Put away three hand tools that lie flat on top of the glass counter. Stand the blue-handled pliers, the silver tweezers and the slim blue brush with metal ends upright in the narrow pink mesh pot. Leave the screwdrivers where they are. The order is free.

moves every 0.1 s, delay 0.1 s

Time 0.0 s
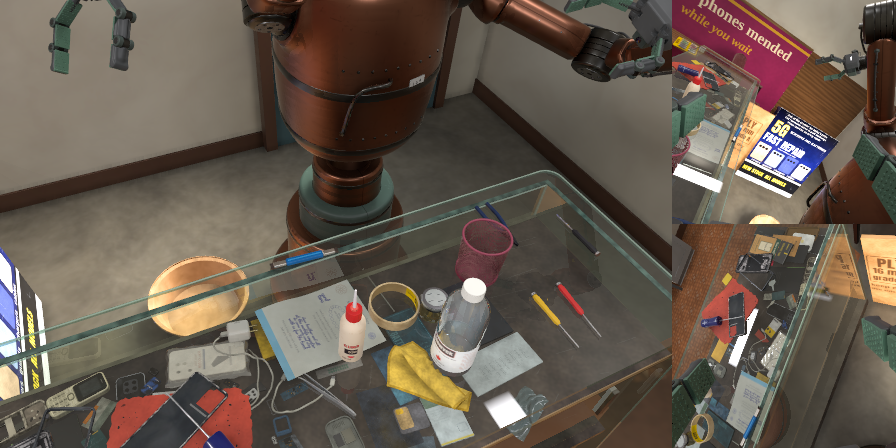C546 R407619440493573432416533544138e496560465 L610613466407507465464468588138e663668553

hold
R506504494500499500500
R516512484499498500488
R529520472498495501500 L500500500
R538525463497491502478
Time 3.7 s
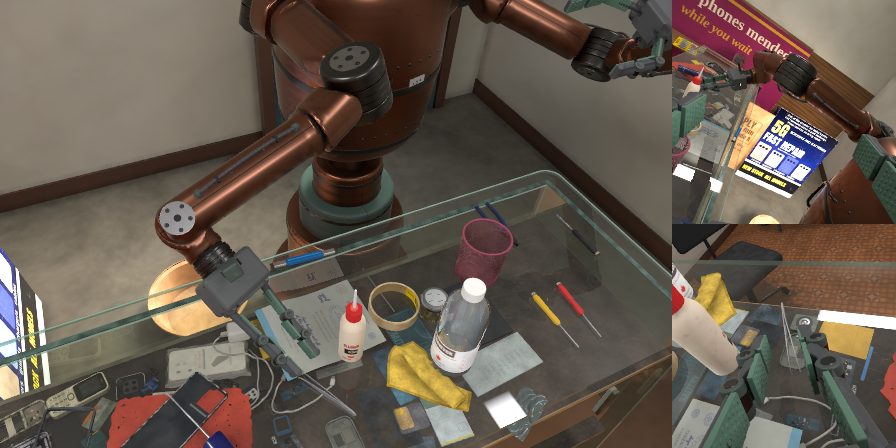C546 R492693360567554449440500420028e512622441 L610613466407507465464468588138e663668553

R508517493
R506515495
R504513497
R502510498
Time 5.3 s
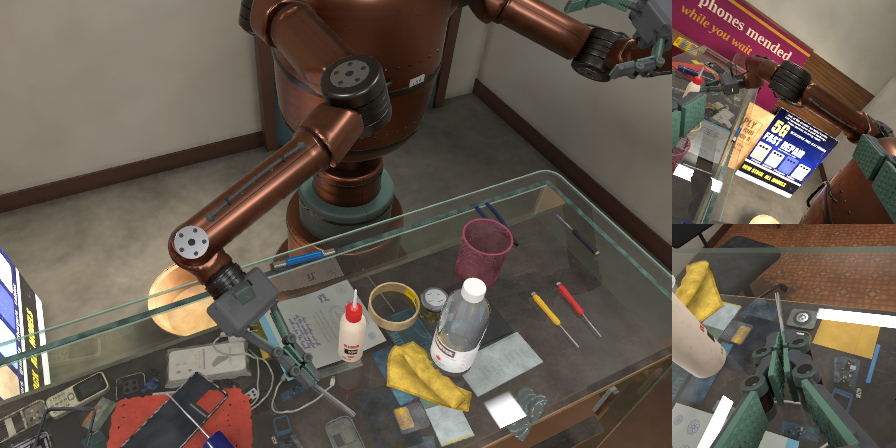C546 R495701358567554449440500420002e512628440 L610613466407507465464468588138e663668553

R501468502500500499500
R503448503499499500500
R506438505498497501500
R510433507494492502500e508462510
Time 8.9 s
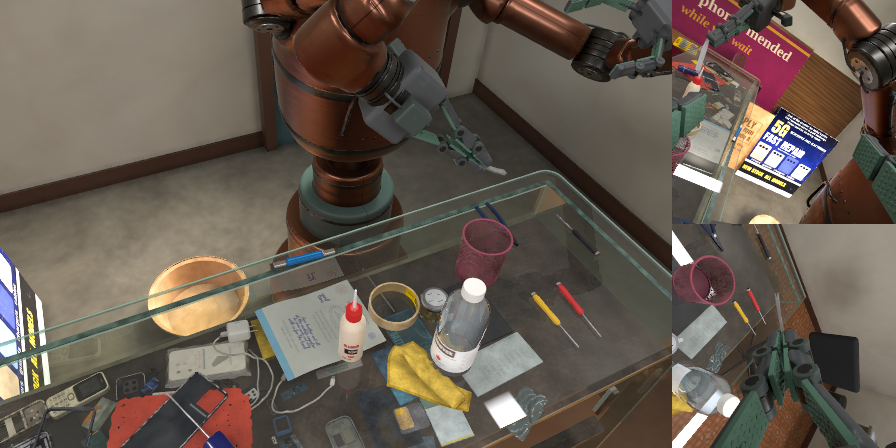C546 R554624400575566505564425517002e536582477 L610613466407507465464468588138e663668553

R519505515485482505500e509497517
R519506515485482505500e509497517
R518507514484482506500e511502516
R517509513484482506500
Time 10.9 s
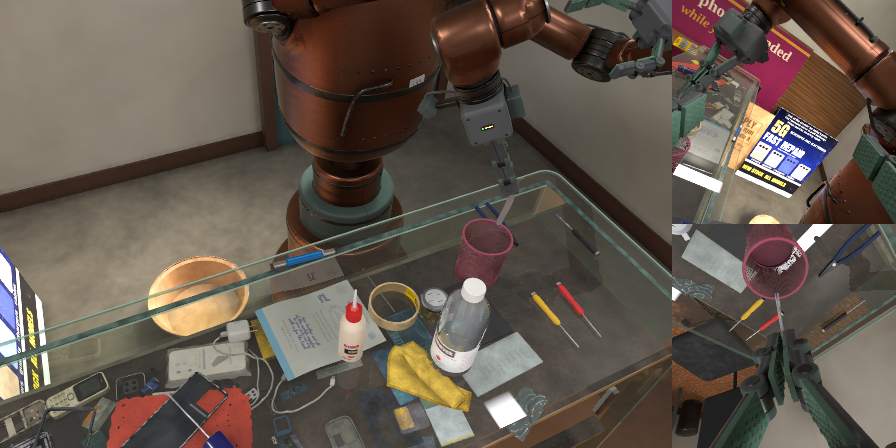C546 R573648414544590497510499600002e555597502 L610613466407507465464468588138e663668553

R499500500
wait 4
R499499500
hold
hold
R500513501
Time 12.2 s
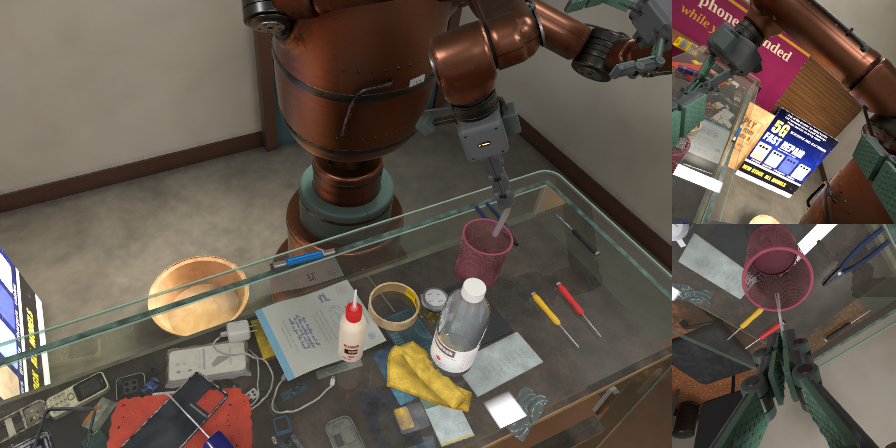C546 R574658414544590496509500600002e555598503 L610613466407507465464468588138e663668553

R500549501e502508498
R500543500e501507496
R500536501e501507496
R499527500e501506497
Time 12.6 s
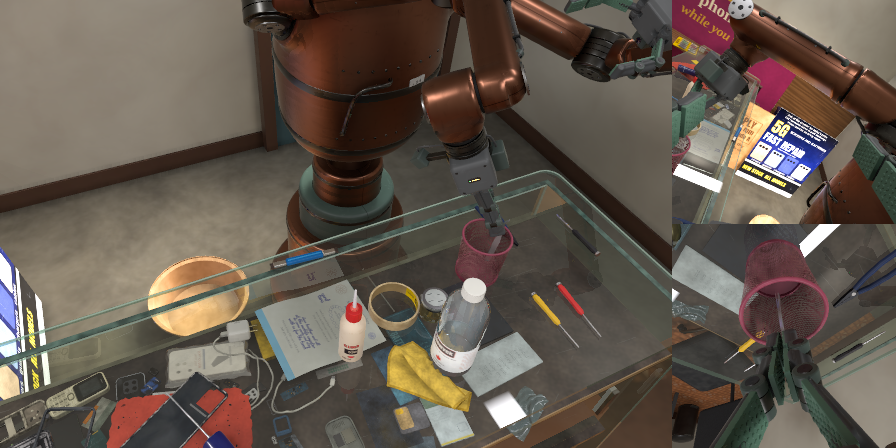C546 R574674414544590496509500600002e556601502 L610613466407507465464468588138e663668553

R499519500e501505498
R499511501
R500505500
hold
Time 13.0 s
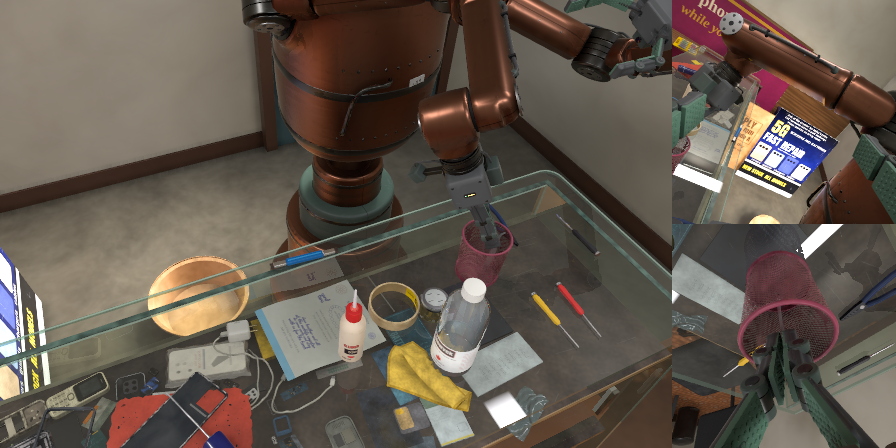C546 R574681415544590496509500600002e556602501 L610613466407507465464468588138e663667553

hold
hold
R499499500500500500515
hold
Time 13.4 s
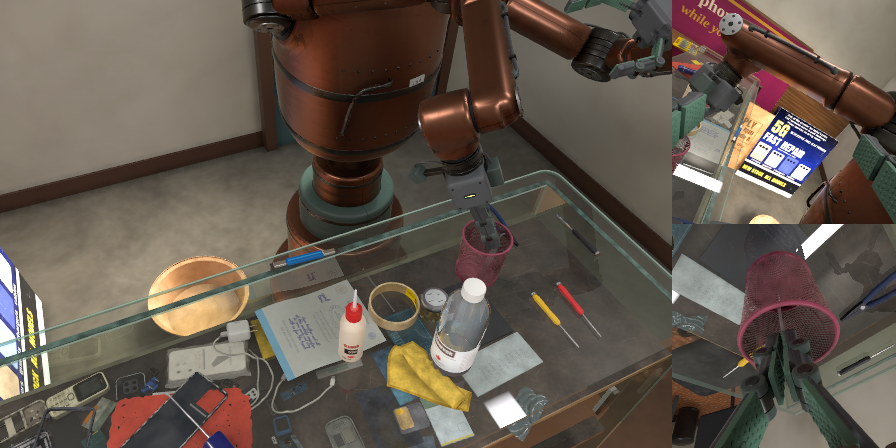C546 R574681414544590496509500600002e556602501 L610613466407507465464468588138e663668553

hold
hold
hold
hold
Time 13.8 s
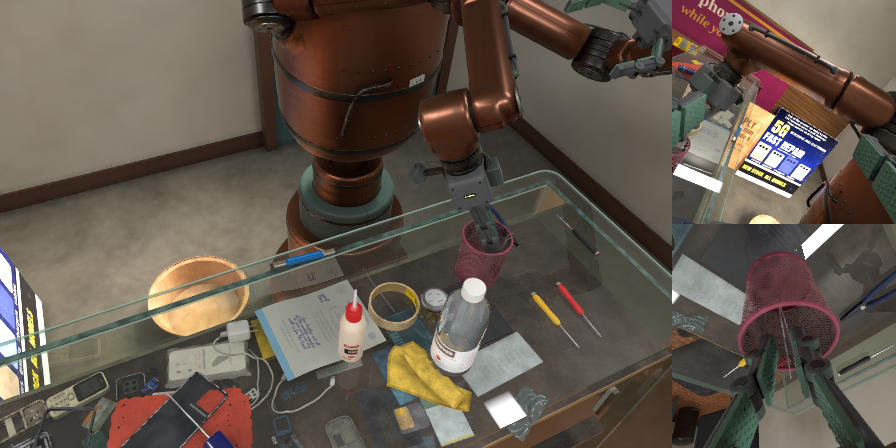C546 R574681414544590496509500600017e556602501 L610613466407507465464468588138e663668553

R499497501
R494484500
R488467500
R479449497500500499500e491474499
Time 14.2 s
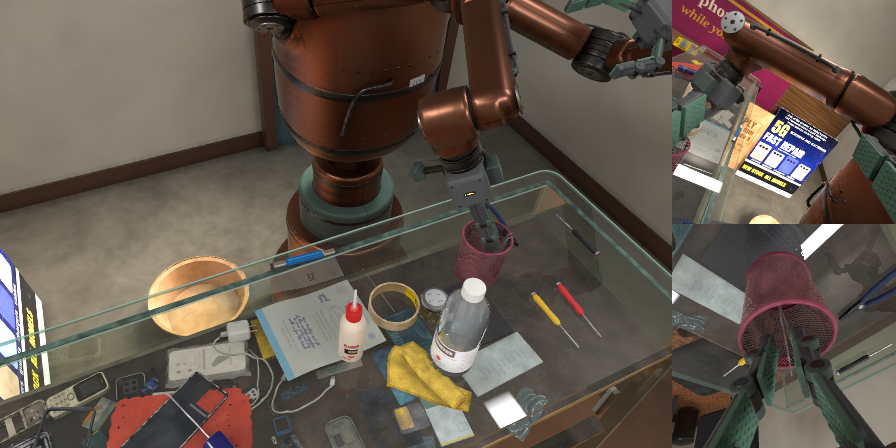C546 R573679415544590496509500600017e556602501 L610613466407507465464468588138e663668553

R473441495500500498500e486466495
R466438491500500494500
R463440487500500491500
R459443484499500488500
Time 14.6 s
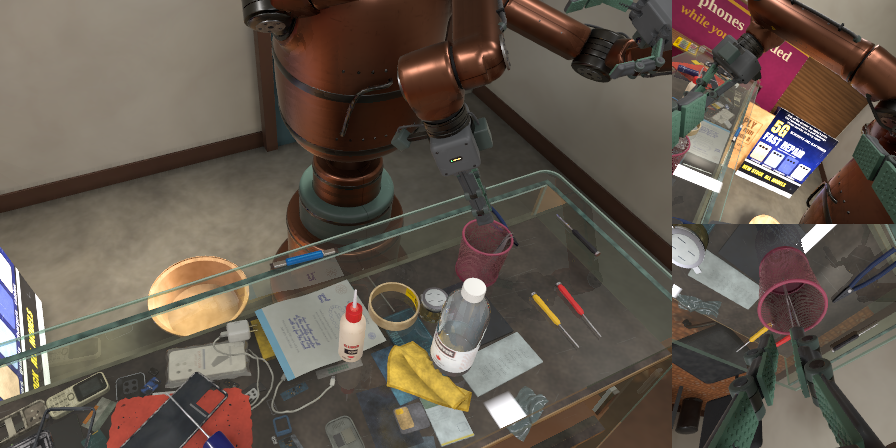C546 R564659413547588495509501600017e552592500 L610613466407507465464468588138e663668553

R456447481499500486500e473471470
R453450478499500485500
R451453476499500484500
R450456474498500484500
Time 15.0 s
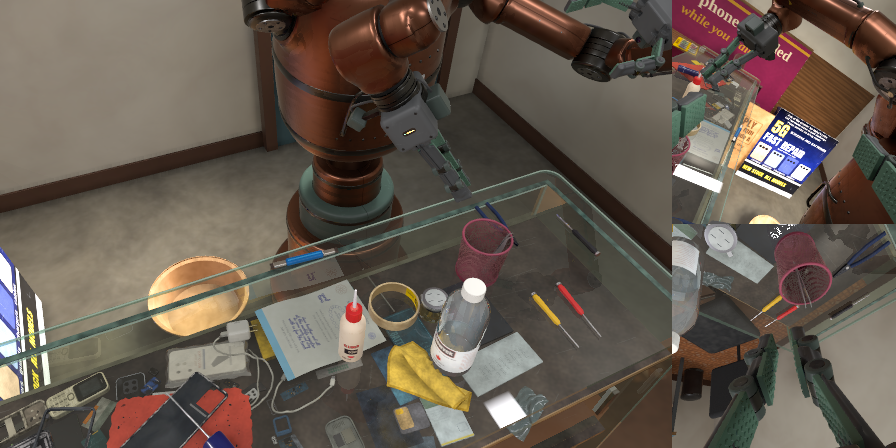C546 R549641406561579494509500600017e543581491 L610613466407507464464468588138e663668553

R450460474498500484500
R455467476498500485500
R464474480499500487500e459482470
R477484487
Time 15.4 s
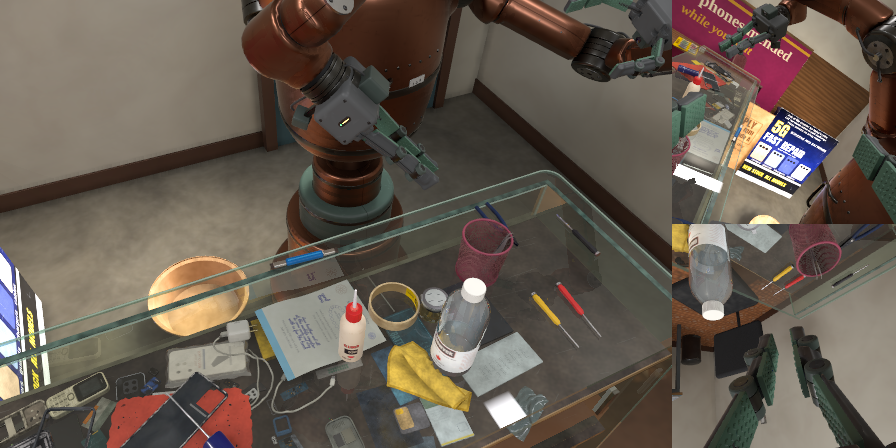C546 R533628397574567493509500600017e529572478 L610613466407507464464468588138e663668553

hold
hold
hold
hold
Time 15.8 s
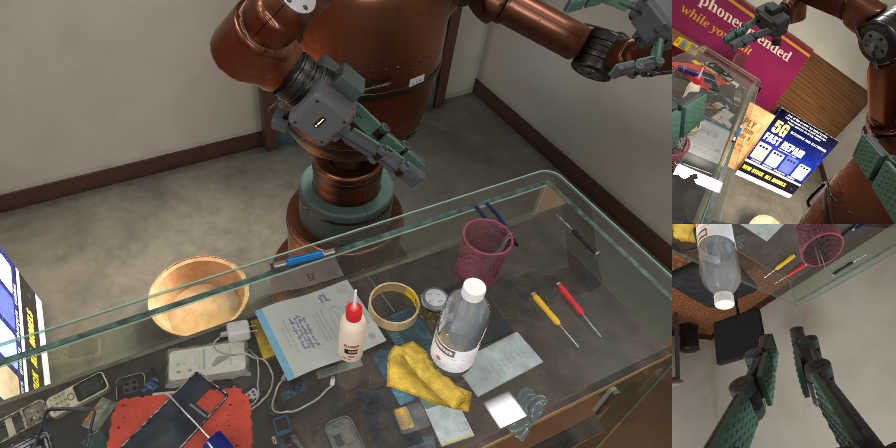C546 R529625395577563493509500600017e522569473 L610613466407507464464468588138e663668553

hold
L497499500
L494498498499501500500
L488497494498502501500e499498492
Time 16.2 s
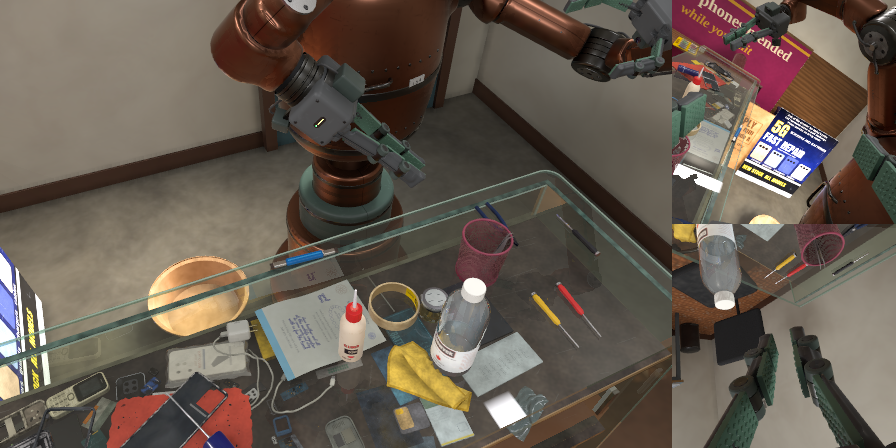C546 R529625395577563493509500600017e522569473 L610613466407507465464468588138e663668553

L480495489498504501500e498496488
L471494485497505502500e498494484
L463493482496506502500e496492479
L456493479496506503500e495491476
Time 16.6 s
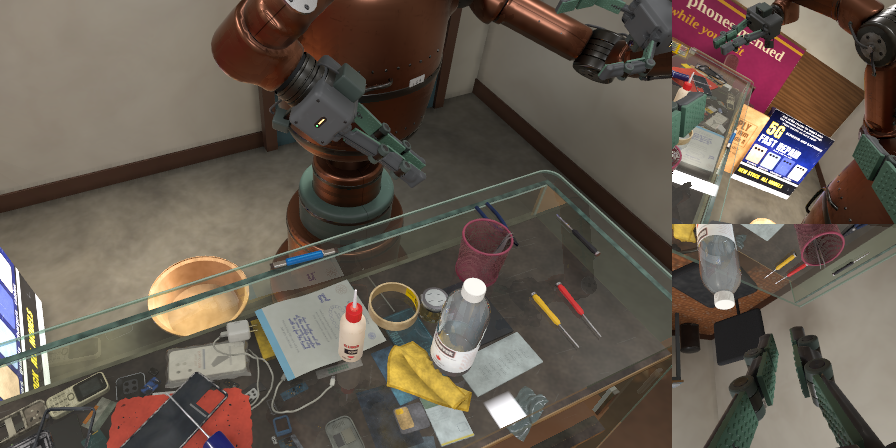C546 R529625395577563493509500600017e522569474 L603611462405505469469470590138e663666549

L448493477496507503500e493489472
L441493476496507503500e492487469
L434495475496507503500e490484466
L428498475496507502500e489481465
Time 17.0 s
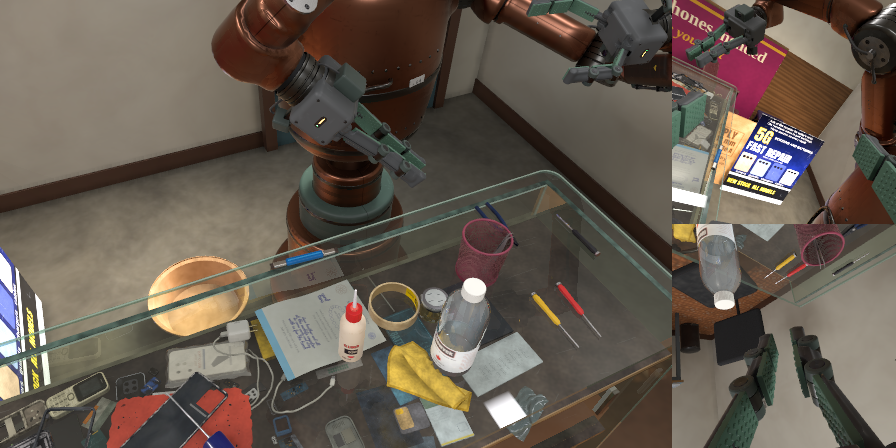C546 R529625395577563493509500600017e522569474 L585609454403500477478474594138e661663540

L423502476497506501500e487478464
L419507477497505500500e486475464
L417513478498504498500e484473463
L416521480499503497500e482470463
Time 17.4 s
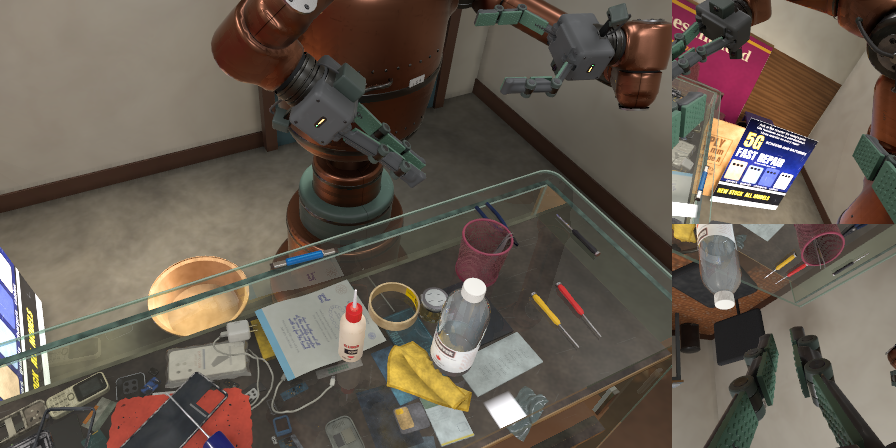C546 R529625395577563493509500600017e522569474 L559610446401498485486477596138e656655527

L417529482500502495500e481468465
L420537484500501492500e480465467
L426545486500499490500e479463469
L433552487499498488500e478461471
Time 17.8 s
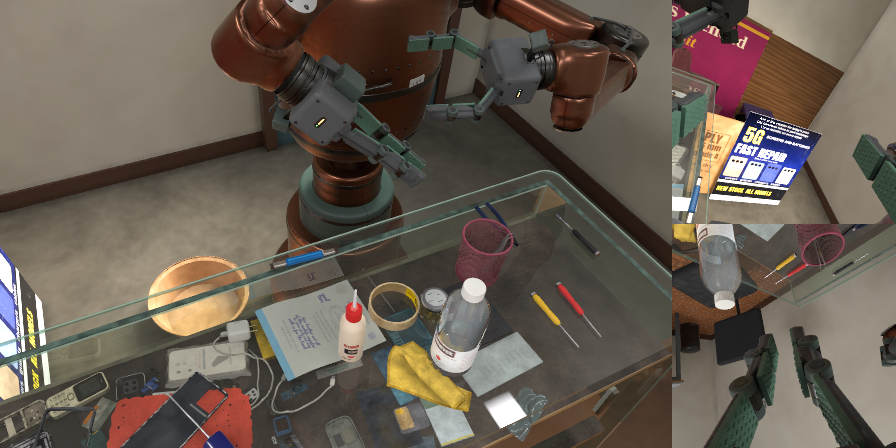C546 R529625395577563493509500600017e522569474 L532620440401505489488478597138e650645515

L442558488499496486500e478462475
L451562489499496484500e478462478
L462565490498495483500e478462480
L472566489497495482500e479464483
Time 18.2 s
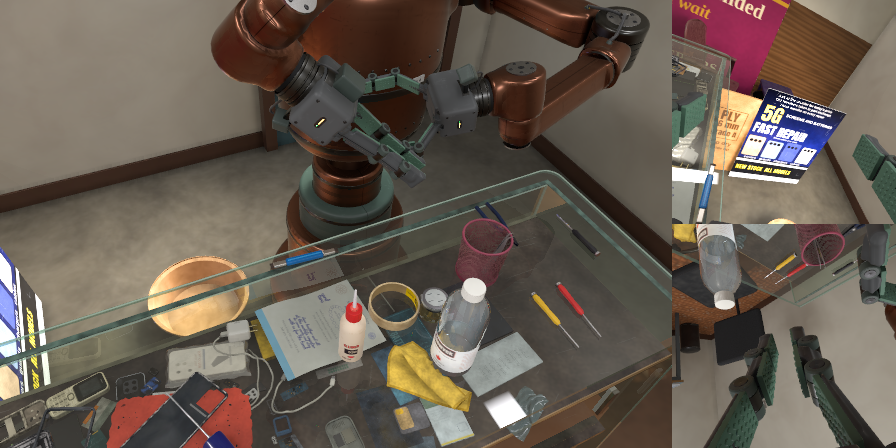C546 R529625395577563493509500600017e522569474 L512639435403520486482481597138e642633505

L483565489497494481500e480464486
L492560489497494482500e480465488
L499554491496494482500e482466491
L504548491496495484500e484471493
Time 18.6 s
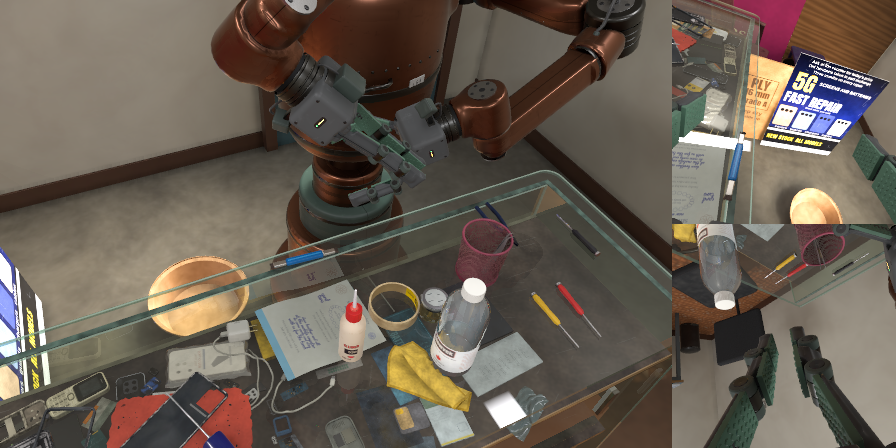C546 R529625395577563493509500600017e522569474 L506660432410538480474489596138e635623500

L508541492496496486500e485476493
L509533492497497488500e488480496
L509524494498497491500
L506515496499498493500
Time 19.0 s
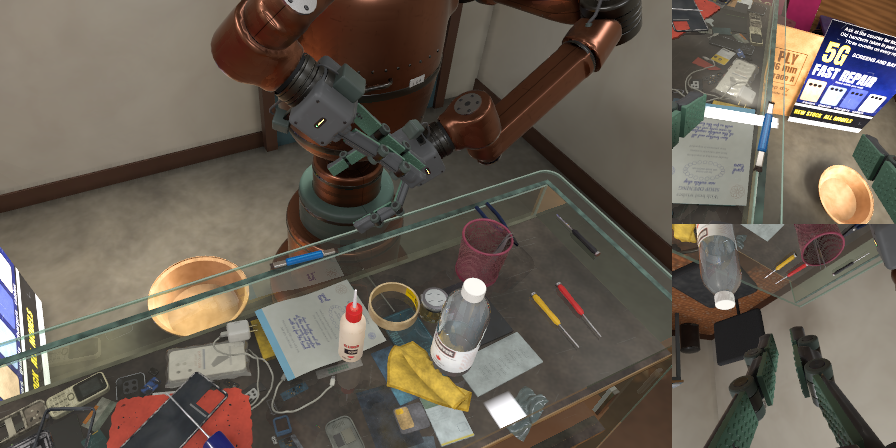C546 R529625395577563493509500600017e522569474 L509674429418550474468498595138e630615498

L503508499
hold
L500501500
hold
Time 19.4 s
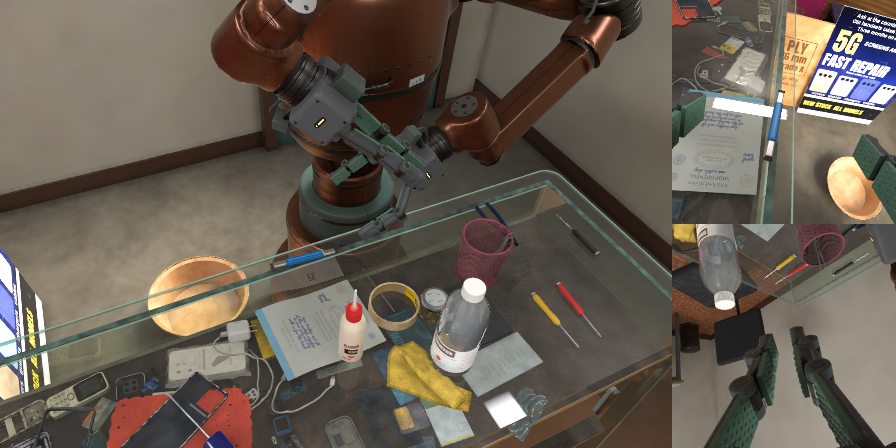C546 R529625395577563493509500600017e522569474 L510677428420554473467500594138e628612497

hold
L500502500500500500490
L500505501500500500476
L500509501
L500511501499500500467
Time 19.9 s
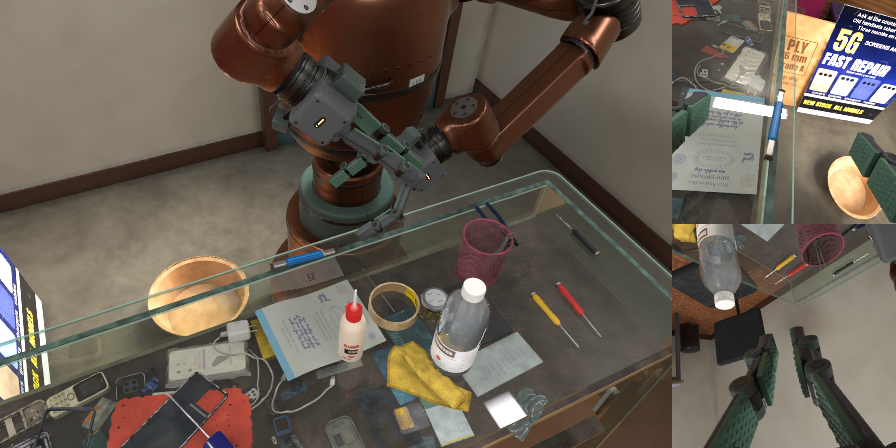C546 R529625395577563493509500600017e522569474 L510678428421554473467500594129e628613497

L500512500
L500512500500499500470
L500511500
L500512500500499500474
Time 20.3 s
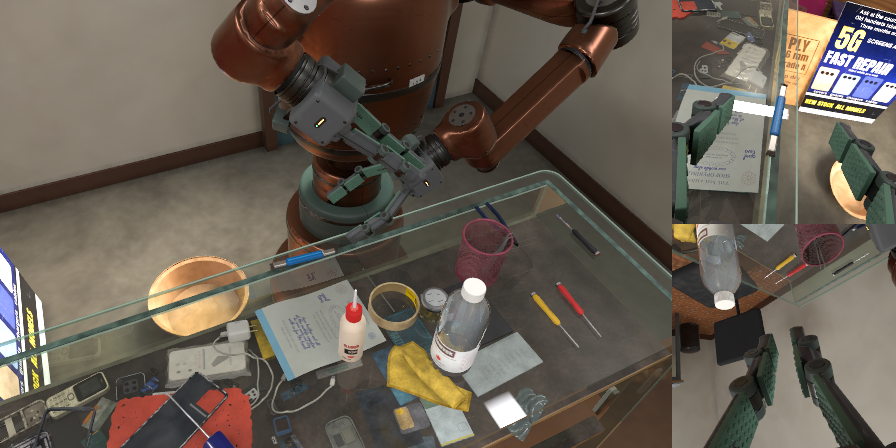C546 R529625395577563493509500600017e522569474 L510682428421554472467500594093e629616497

L500512500
L500512500500500500478
L500511501
L500512501500500500477
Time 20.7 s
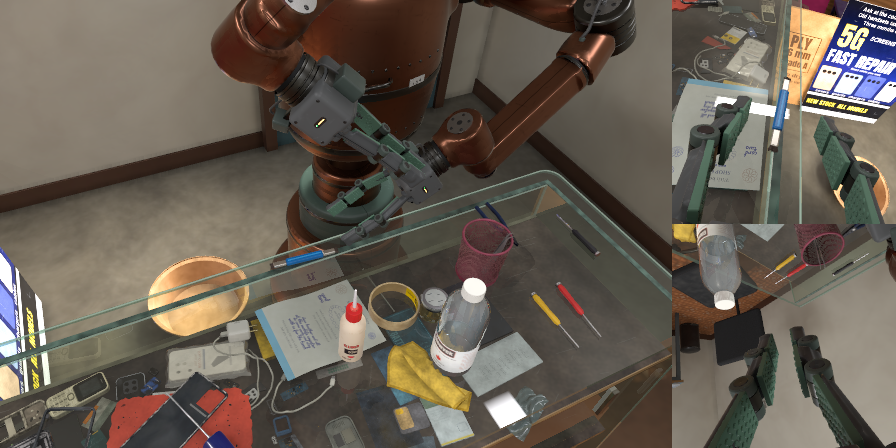C546 R529625395577563493509500600017e522569474 L510686428421554472466500594064e629619496

L500512501
L500511501499500500484
L500509501
L500508501
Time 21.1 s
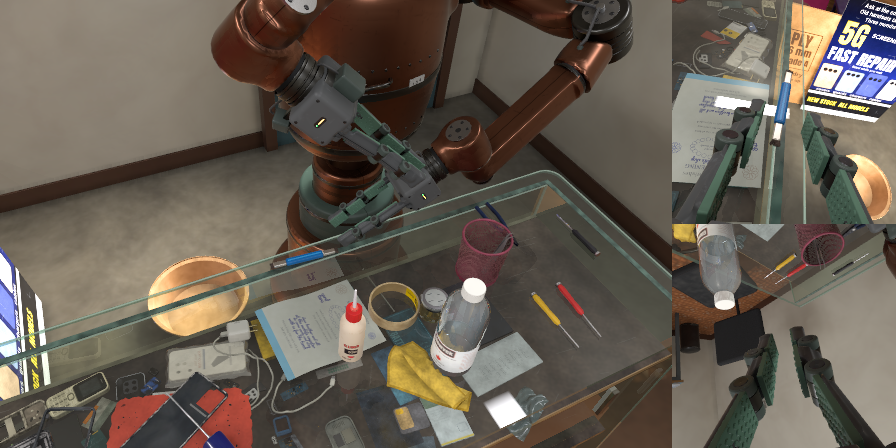C546 R529625395577563493509500600017e522569474 L510690428421554471466501594037e629623496

L500505500
hold
hold
hold
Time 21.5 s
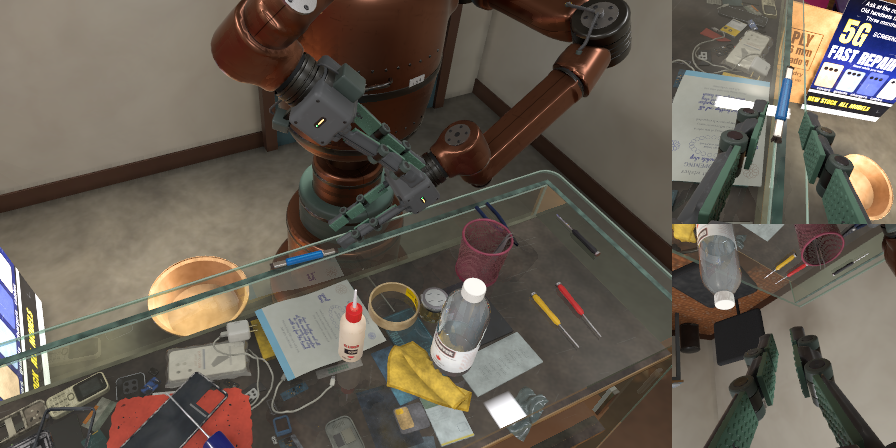C546 R529625395577563493509500600017e522569474 L510692428421554471466501594036e629625496

L496506499
L492511498501500500497
L488517497
L488517497
L489516498
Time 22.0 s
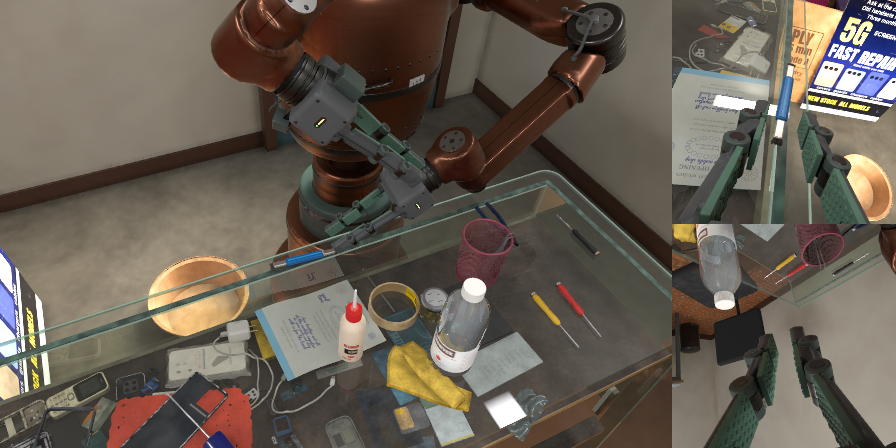C546 R529625395577563493509500600017e522569474 L507696427421554472467500594033e627628494

L492513498
L495510499
L498508499
hold
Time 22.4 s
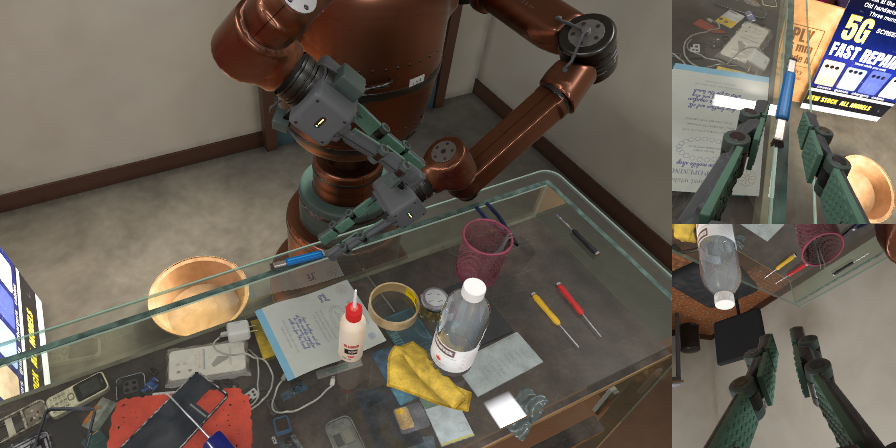C546 R529625395577563493509500600017e522569474 L505700426421554472466500594033e624632493

hold
hold
L500500501500500499467
hold
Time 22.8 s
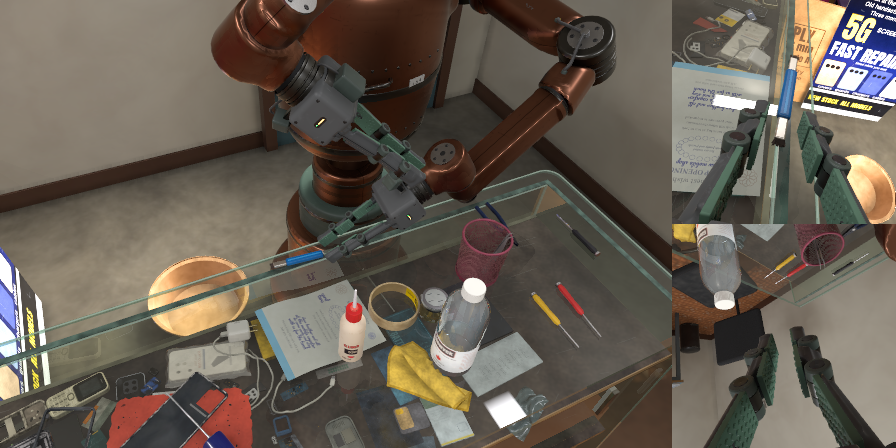C546 R529625395577563493509500600017e522569474 L505701426421554472466500594032e624633493

hold
hold
hold
hold
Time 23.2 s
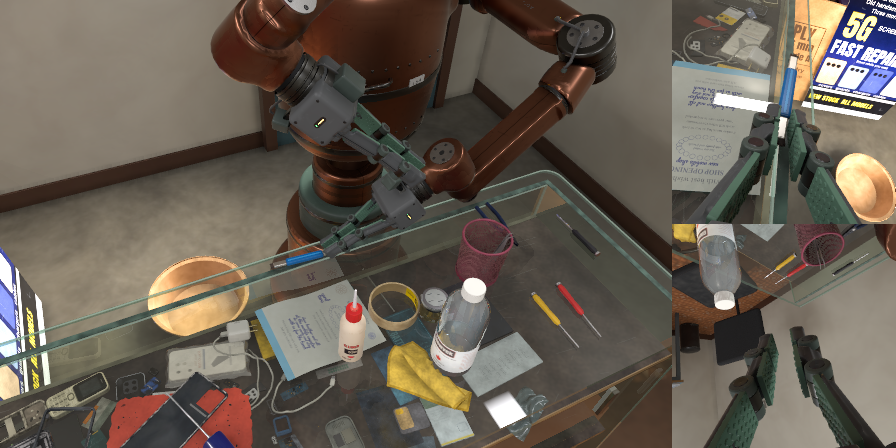C546 R529625395577563493509500600017e522569474 L505701426421555472466500594010e624632492

hold
hold
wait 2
L502485500
L505469500500501499500
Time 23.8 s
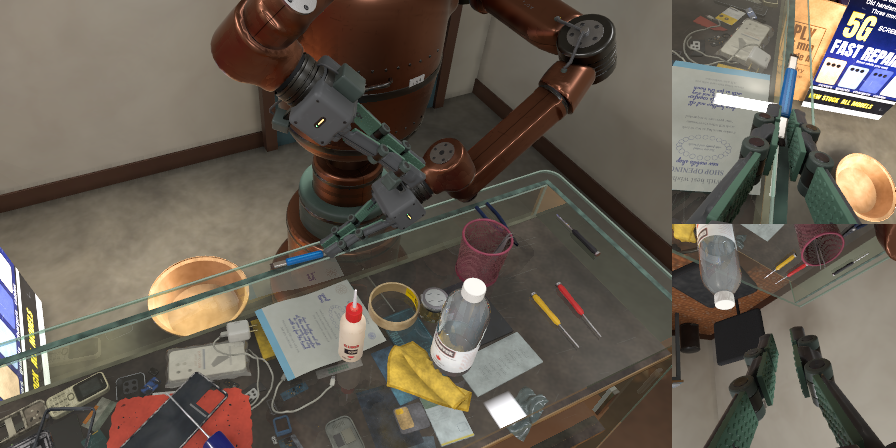C546 R529625395577563493509500600017e522569474 L505701426421555472466500594010e624632492

L513451499499504494500e499439504
L521445499498507488500e491414506
L529444498497510483500
L534447497497510480500
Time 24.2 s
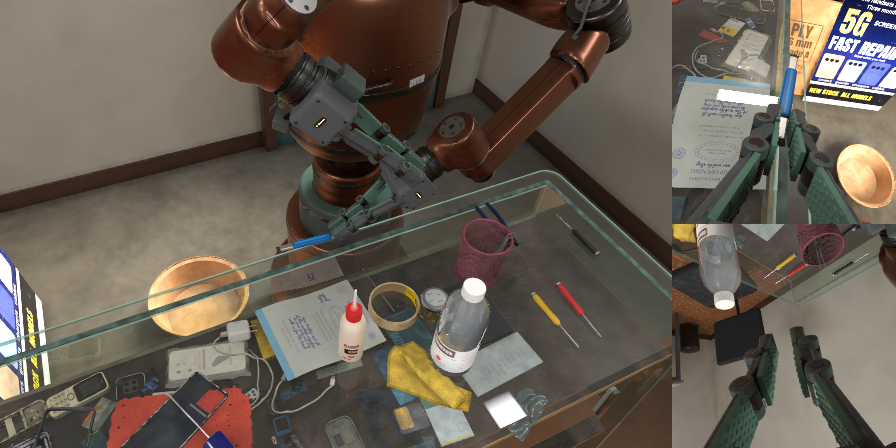C546 R529625395577563493509500600017e522569474 L509686426424560475471504596010e624617493

L537451497497511478500
L540454497497511477500
L542457497496511477500
L544459496496511477500e473445522
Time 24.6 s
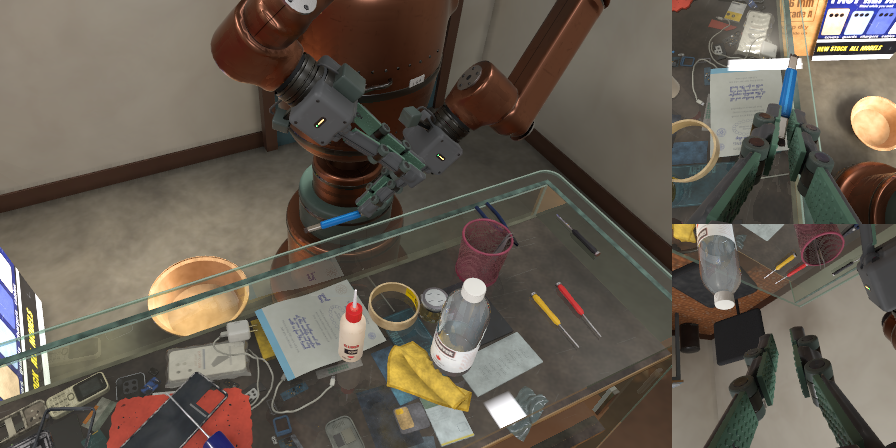C546 R529625395577563493509500600017e522569474 L522670425438576480485513598010e616588499

L546461496496511477500e474453521
L547462496497511477500e474460519
L547465496497510477500e476468517
L547467496497510477500e482476514
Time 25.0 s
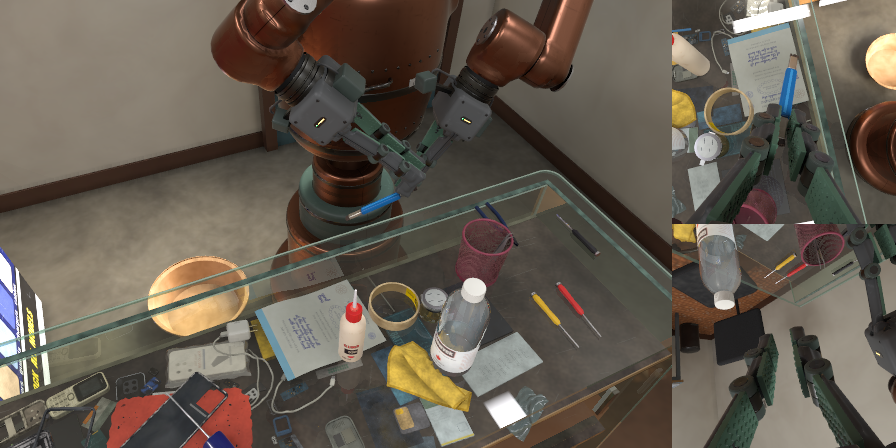C546 R529625395577563493509500600017e522569474 L537657424457589483502520598010e608571507

L546470496497511477500e487483511
L545472496497511478500e492489507
L544475496497511478500e493491506
L542478496496511477500e491491505
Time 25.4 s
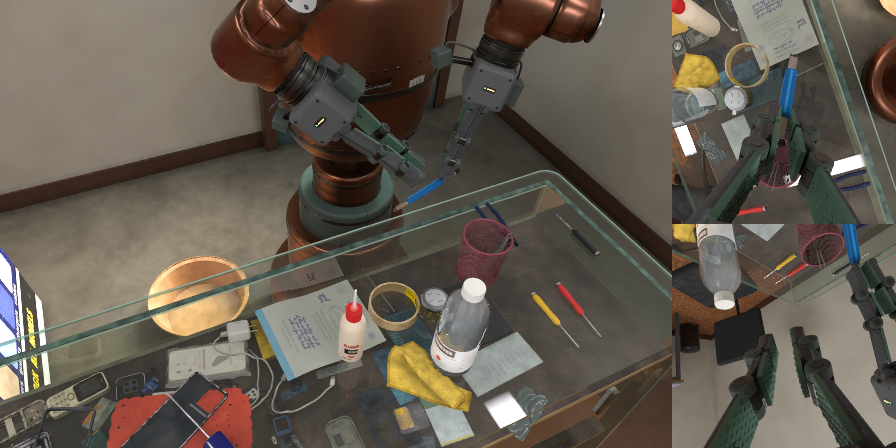C546 R529625395577563493509500600017e522569474 L552646423478596483519521596010e604564511

L539482496496511477500e492493504
L536485497496511477500e490493503
L533488497496511477500
L529491497497511478500e487493503
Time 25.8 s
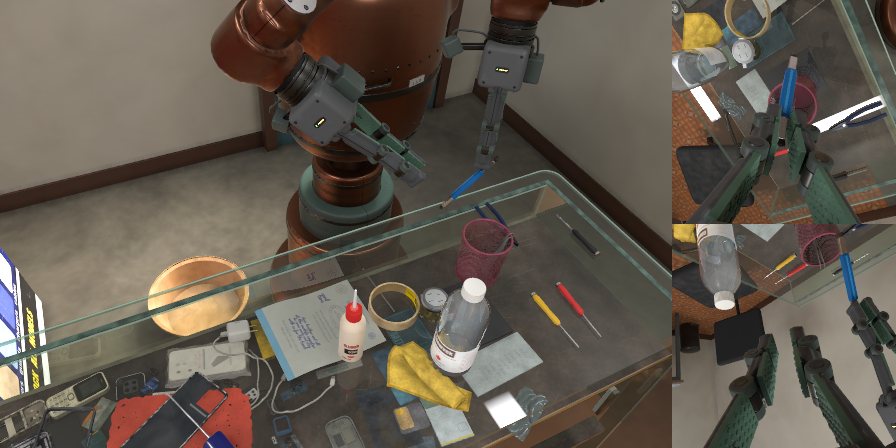C546 R529625395577563493509500600017e522569474 L565640422501598480536518591010e602562513

L524495498497510478500e487494501
L519499498496510478500e485494501
L513503499496510479500
L508504499497509482500e483495501
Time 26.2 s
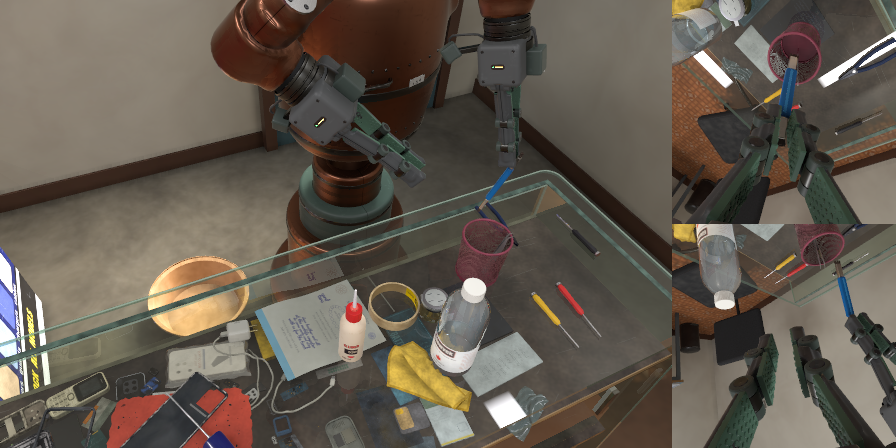C546 R529625395577563493509500600017e522569474 L573638421523594475551511585010e598559514

L503503500498506488500e489498499
hold
hold
hold
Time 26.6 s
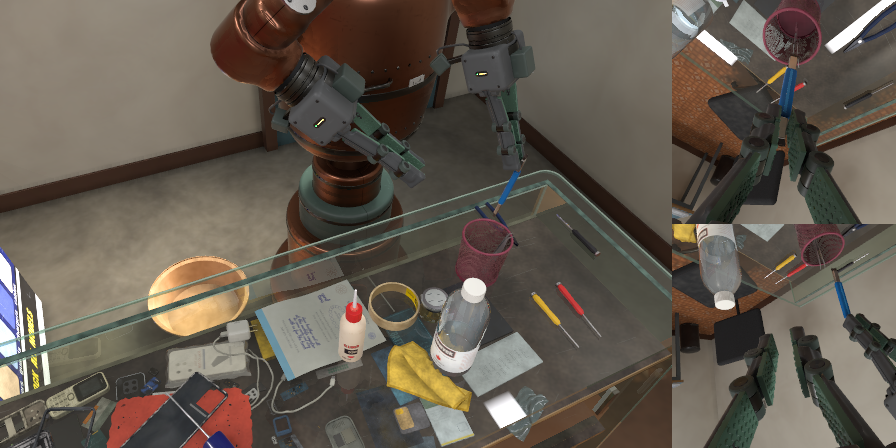C546 R529625395577563493509500600017e522569474 L574639420534589471558505581010e593558514

hold
L500514501
L501530501500499501500
L501547502
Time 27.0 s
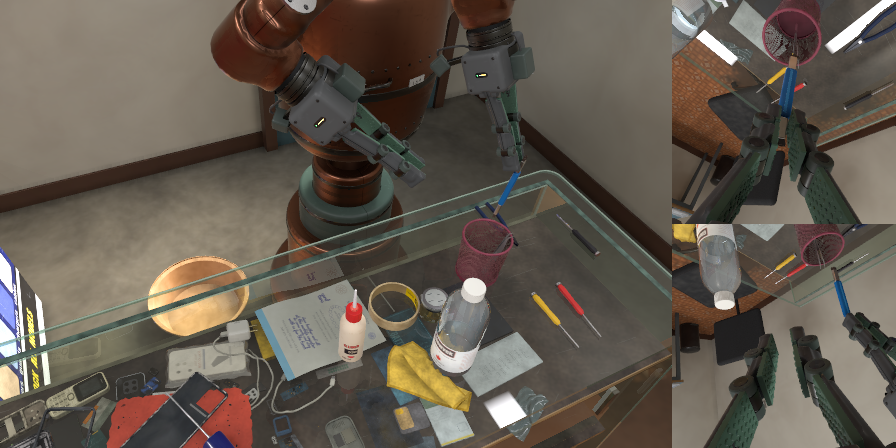C546 R529625395577563493509500600017e522569474 L574641421534589471558505581010e593558514

L500553501e498514486
L499554501500500500500e495515485
L499552501e494515484
L500545501e496515485
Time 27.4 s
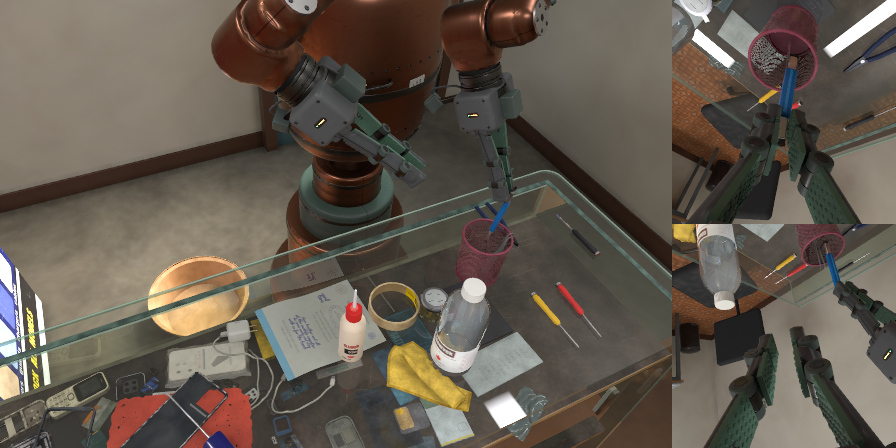C546 R529625395577563493509500600017e522570474 L575659421534590471557505582010e593563509

L500539501
L500530501
L500522501e503511491
L499512500
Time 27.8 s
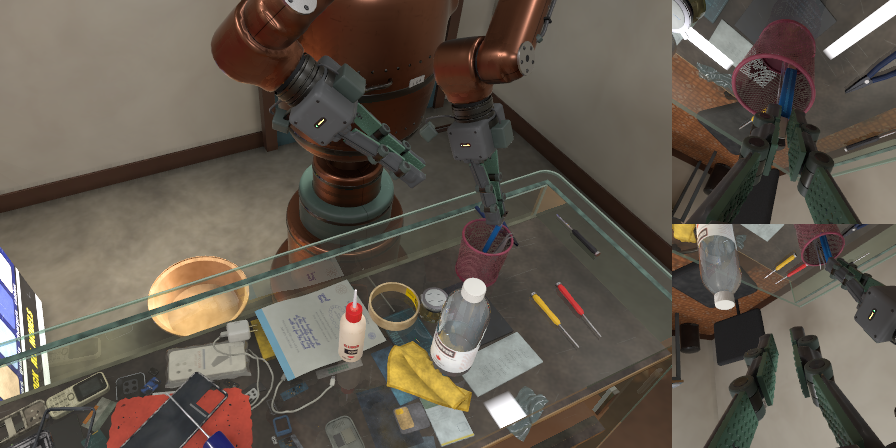C546 R529625395577563493509500600017e522569474 L575672421534590471557505582010e592568504

L500505501
hold
L500500501
hold
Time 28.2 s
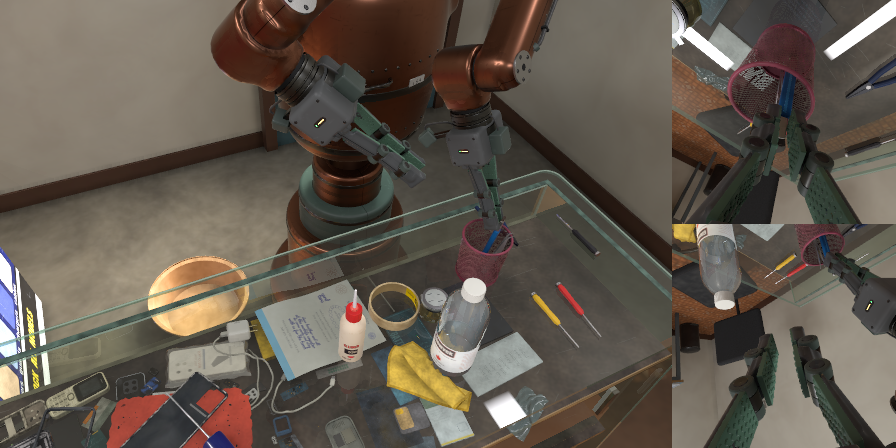C546 R529625395577563493509500600017e522569474 L575674421533590471557505582010e593570503

L500500500500500500512
hold
hold
hold
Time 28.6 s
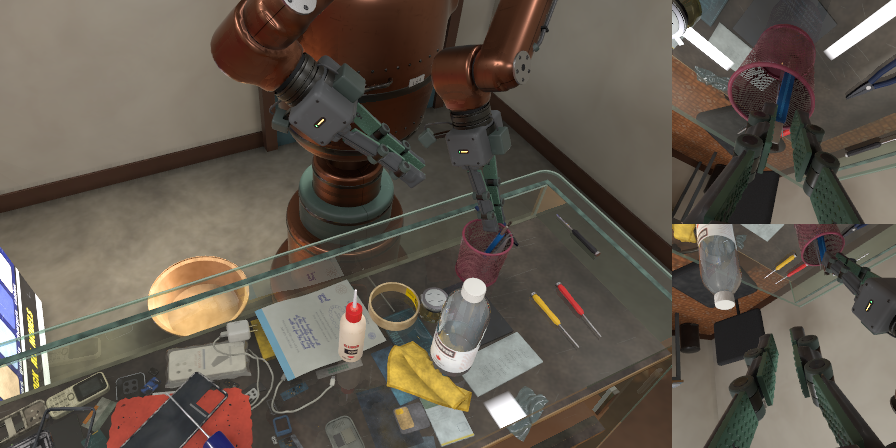C546 R529625395577563493509500600017e522569474 L575674421533590471557505582021e593570503

hold
hold
hold
hold
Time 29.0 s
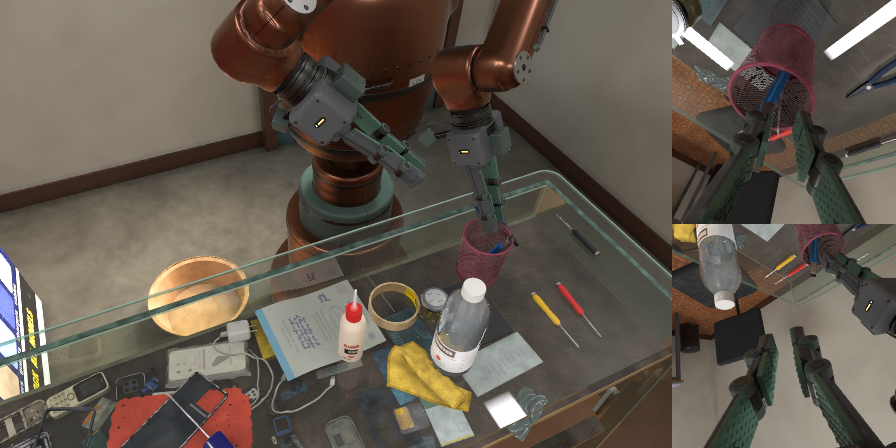C546 R529625395577563493509500600017e522569474 L575674421533590471557505582022e593570503

hold
L497484505
L494468511500499500500
L493454518498496503500
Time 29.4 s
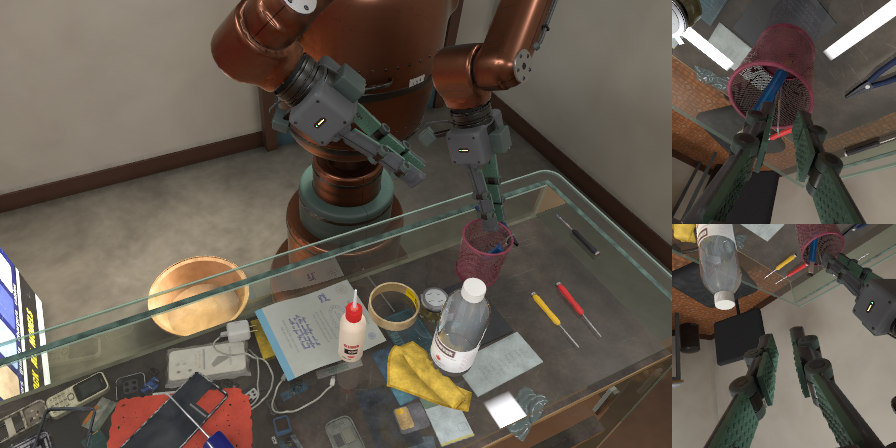C546 R529625395577563493509500600017e522569474 L574672421533590471557505582022e593569503

L494452523496492505500
L497459523493488509500
L498469521492484511500e511475531
L500477519491482512500e514481527
